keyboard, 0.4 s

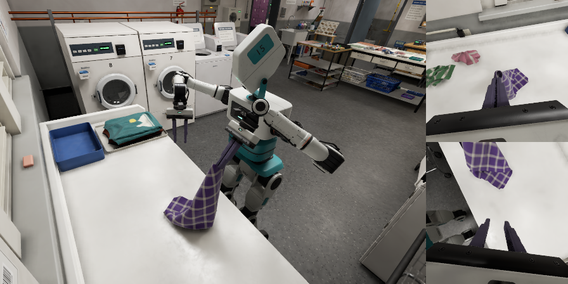R -131 664 959, 2 96 -29, -100 2 -2, 41. L 61 551 646, -51 78 -37, -58 0 81, 3. Base. Camera 1731, 3 57 82, 100 -6 0

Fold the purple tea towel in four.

R> d9 f13 s29 i5 L> d32 f55 s43 i3 l5
